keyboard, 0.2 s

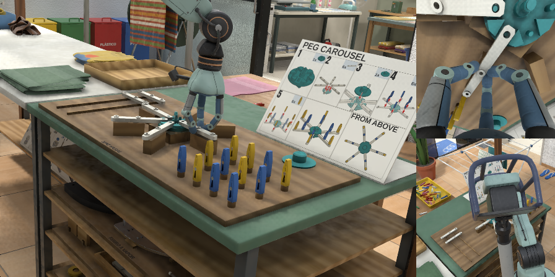R 12 397 1238, -7 100 -3, 78 8 62, 10, tips 0 -20 147, 6 7 143, -7 7 144. Base. Camera 1302, 3 32 95, 100 -8 0

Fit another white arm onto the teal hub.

> f3 x10
